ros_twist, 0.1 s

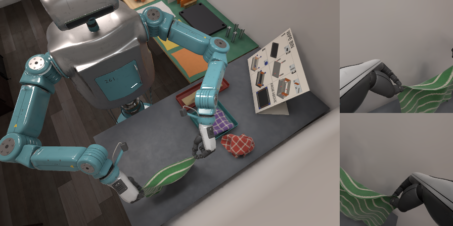R 611 -141 1063, 11 21 -97, 99 1 11, 0, tips 15 40 123, 17 54 124, 7 45 63. L 609 103 1064, 9 -53 -84, -99 -1 -10, 0, tips 16 -39 124, 17 -53 125, 6 -45 63. Base. Camera 719 -42 1781, -40 19 -90, 52 86 -5

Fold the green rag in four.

right_twist: {linear: {x: 0.055, y: -0.017, z: 0.036}, angular: {x: 0.00, y: -0.04, z: 0.00}}
right_gripper: {position: 0.000}
right_thumb: {thumb_x: 0.000, thumb_y: 0.000, thumb_z: 0.000}
right_index: {index_x: 0.000, index_y: 0.000, index_z: 0.000}
right_middle: {middle_x: 0.000, middle_y: 0.000, middle_z: 0.000}
left_twist: {linear: {x: 0.055, y: 0.022, z: 0.036}, angular: {x: 0.00, y: -0.08, z: 0.00}}
left_gripper: {position: 0.000}
left_thumb: {thumb_x: 0.000, thumb_y: 0.000, thumb_z: 0.000}
left_index: {index_x: 0.000, index_y: 0.000, index_z: 0.000}
left_middle: {middle_x: 0.000, middle_y: 0.000, middle_z: 0.000}
cmd_vel: {linear: {x: 0.000, y: 0.000}, angular: {z: 0.00}}
